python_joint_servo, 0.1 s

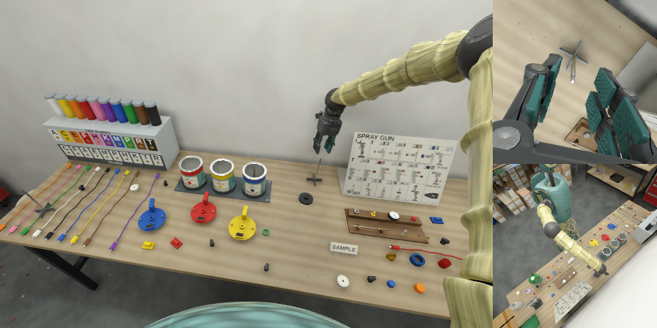R joints 120 23 18 76 -35 -51 8, 890 -348 208, -1 0 -100, 9 -100 0, 40. Torso joints 764. Base. Camera 133 -2 818, 73 0 -68, -1 -100 0
arm.servo_j([2.090, 0.405, 0.310, 1.326, -0.619, -0.889, 0.135])
arm.gripper.move(0.040)
torso.move(0.764)
base.move(0.000, 0.000, 0.000)

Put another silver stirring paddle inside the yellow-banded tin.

arm.servo_j([2.048, 0.400, 0.307, 1.308, -0.617, -0.862, 0.128])
